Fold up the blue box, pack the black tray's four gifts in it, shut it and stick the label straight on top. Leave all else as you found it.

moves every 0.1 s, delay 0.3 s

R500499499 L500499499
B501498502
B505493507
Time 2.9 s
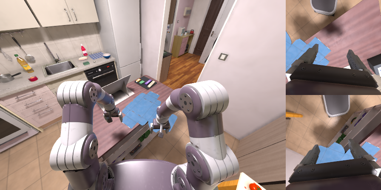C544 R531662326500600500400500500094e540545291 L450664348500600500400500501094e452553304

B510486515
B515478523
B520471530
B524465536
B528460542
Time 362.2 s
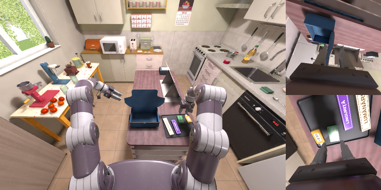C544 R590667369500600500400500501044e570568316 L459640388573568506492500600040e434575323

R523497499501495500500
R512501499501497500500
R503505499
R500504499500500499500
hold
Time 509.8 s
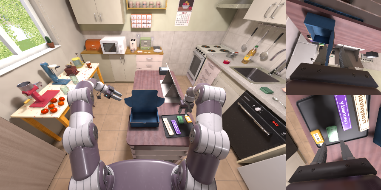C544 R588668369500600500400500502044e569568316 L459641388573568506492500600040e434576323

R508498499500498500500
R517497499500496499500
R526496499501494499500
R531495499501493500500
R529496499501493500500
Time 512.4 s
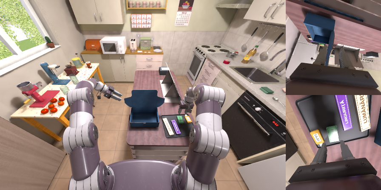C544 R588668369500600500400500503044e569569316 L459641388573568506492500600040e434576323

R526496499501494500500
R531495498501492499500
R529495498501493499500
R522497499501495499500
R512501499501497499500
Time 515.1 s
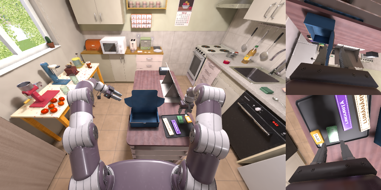C544 R589668369500600500400500502044e570569316 L459641388573568506492500600040e434576323

R523497499501494499500
R513501500
R503505499
R500504499
R499501499
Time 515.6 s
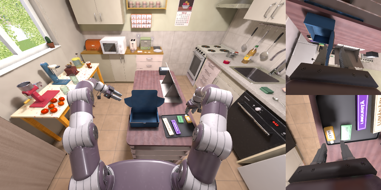C544 R603666369500600501401500490044e577571315 L459641388573568506492500600040e434576323

hold
hold
R492498499500502500500
R483497499499504500500
R473495499499506500500
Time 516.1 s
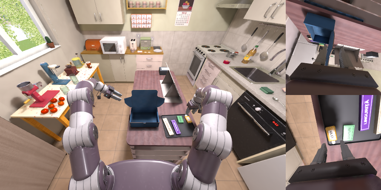C544 R604668369501600502401501489044e578572316 L459641388573568506492500600040e434576323

R468495498499507501500
R470495498499507501500
R477497499499506501500
R488502499
R496506499
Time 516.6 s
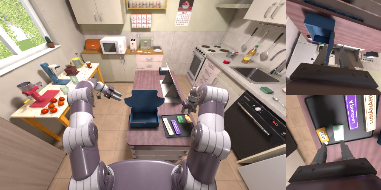C544 R592667369500600500400500499044e572569315 L459641388573568506492500600040e434576323

hold
R500501499
hold
hold
R508498499501498500500
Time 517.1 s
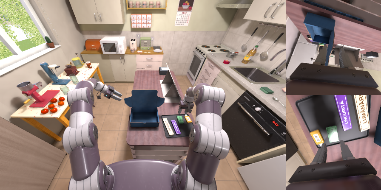C544 R588668369500600499400500503044e569569316 L459641388573568506492500600040e434576323

R518497499501496500500
R527496499501494499500
R531495499501492499500
R529496499501493499500
R523497499500495500500
R513501499500497500500
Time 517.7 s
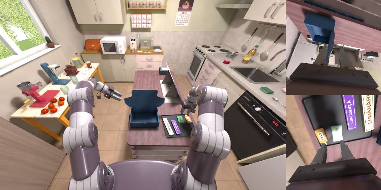C544 R594667369500600500400500497044e573569316 L459641388573568506492500600040e434576323

R503505499
R499504499
R499501499501500499500
hold
hold
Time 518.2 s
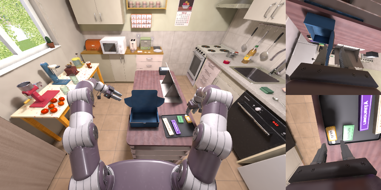C544 R604668369500600501401500489044e578572316 L459641388573568506492500600040e434576323

R492498499500502500500
R483497499499504500500
R474495499499506501500
R469495499499508501500
R471495499499507500500
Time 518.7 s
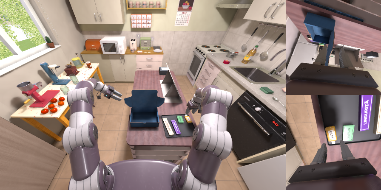C544 R603668369501600502401501490044e577572316 L459641388573568506492500600040e434576323

R477497498499505500500
R487501499500503501500
R496506499
hold
hold
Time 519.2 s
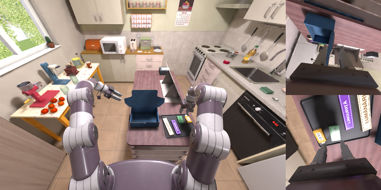C544 R589666369501600500400501501044e570568315 L459641388573568506492500600040e434576323

R500499499
hold
R501499499
R508498499500498500500
R517497499500496500500
R526497499501494499500
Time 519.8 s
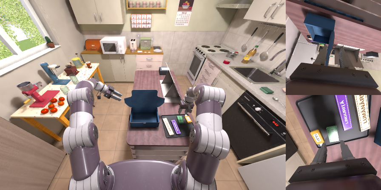C544 R588668369500600500400500502044e569569316 L459641388573568506492500600040e434576323

R531496499502492499500
R528496498501493500500
R522497498500495500500
R513501499501497499500
R504505500
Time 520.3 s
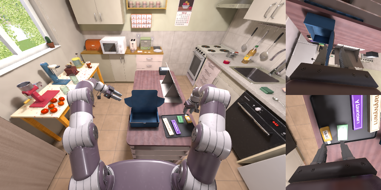C544 R600667369500600501400500493044e574570315 L459641388573568506492500600040e434576323

R500504499
R499501499
hold
hold
R492498499499502500500
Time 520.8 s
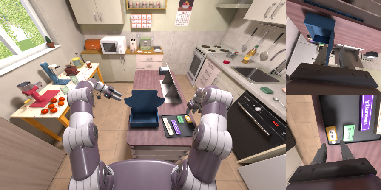C544 R604668369501600502401501489044e578572315 L459641388573568506492500600040e434576323

R482497499499504500500
R473495499499506500500
R468495498499508501500
R470495499500507501500
R477497499500506501500
R487501499
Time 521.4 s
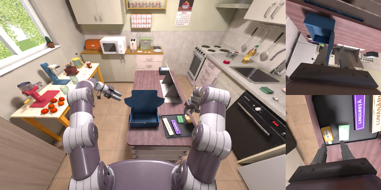C544 R598668369501600500400501494044e574570316 L459641388573568506492500600040e434576323

R496506499
R500505499
hold
hold
hold
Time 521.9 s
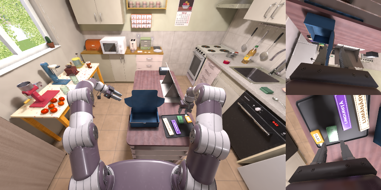C544 R588668369500600500400500503044e569568316 L459641388573568506492500600040e434576323

R508498499500498500500
R517497499500496500500
R527496499501494499500
R532495499501492499500
R529495499501493499500
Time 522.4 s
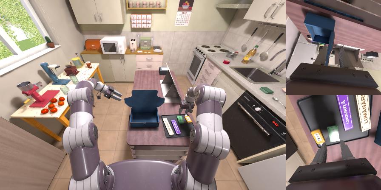C544 R590668369500600500400500501044e570569316 L459641388573568506492500600040e435576323

R522497498501495499500
R512501499501497499500
R504505499
R500504499500500500500
R499501499
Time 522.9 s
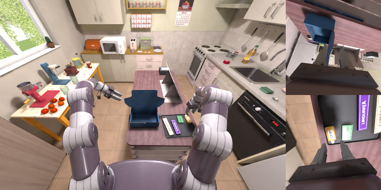C544 R604667368501600501401501490044e577571315 L459641388573568506492500600040e434576323

hold
hold
R492498499500502500500
R483497499500504500500
R473496499499506500500
R468495499499508501500
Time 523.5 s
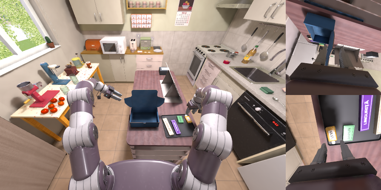C544 R604668369501600501401501489044e578572316 L459641388573568506492500600040e434576323

R470495500499507501500
R477497499499505501500
R487502499
R496506499500501500500
hold
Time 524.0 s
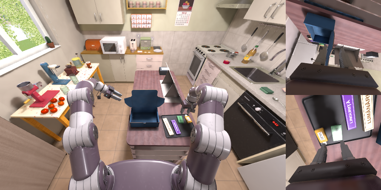C544 R591667369500600500400500500044e571568315 L459641388573568506492500600040e434576323

hold
hold
R508498498500498500500
R517498498501496500500
R526497499501494500500
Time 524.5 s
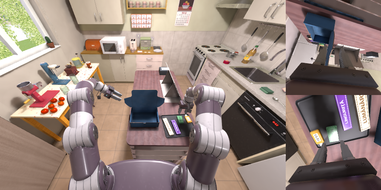C544 R588668369500600500400500503044e569569316 L459641388573568506492500600040e434576323

R532495500501493500500
R530495499501493499500
R523497498501495499500
R512501499501497499500
R504505499
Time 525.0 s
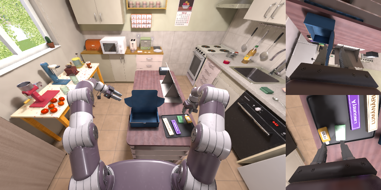C544 R598667369500600501400500494044e574570315 L459641388573568506492500600040e434576323

R500505499
hold
hold
hold
R492497499499502500500
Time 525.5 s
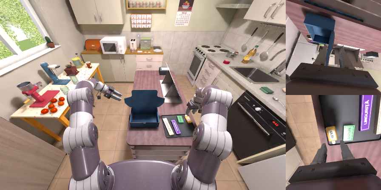C544 R604668369501600502401501489044e578572316 L459641388573568506492500600040e434576323

R482496499499504501500
R473496499500506501500
R469495499499508500500
R471495499499507500500
R477497499499505501500
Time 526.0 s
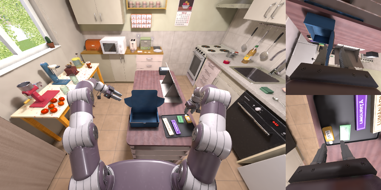C544 R599668369500600501400500493044e576571316 L459641388573568506492500600040e434576323

R487501499500503501500
R496505499
R500504499
hold
hold
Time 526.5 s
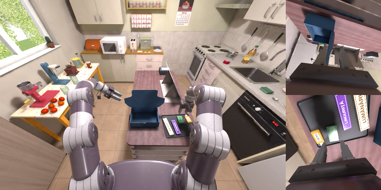C544 R588667369500600500400500503044e569568316 L459641388573568506492500600040e434576323

hold
R508499499500498500500
R517498499500496500500
R526497499501494500500
R531495499502492499500
R529496498501493499500
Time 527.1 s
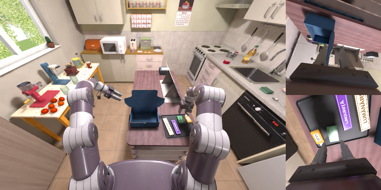C544 R589668369500600500400500502044e570569316 L459641388573568506492500600040e434576323

R523497499501495499500
R513501499500497499500
R504505499
R499505499
R499501499501500500500
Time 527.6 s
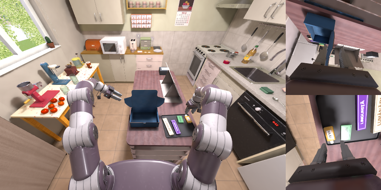C544 R603667369500600501400500490044e577571315 L459641388573568506492500600040e434576323

hold
hold
R491498499500502500500
R482497500499504500500
R473496500499506500500
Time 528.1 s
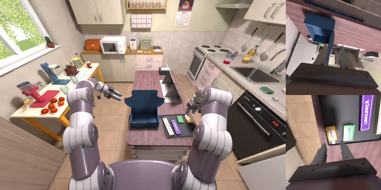C544 R604668369501600502401501489044e578572315 L459641388573568506492500600040e434576323

R468495499499507501500
R471495499499507501500
R477496499499506501500
R487501499
R496506499e500500505 Le500503501
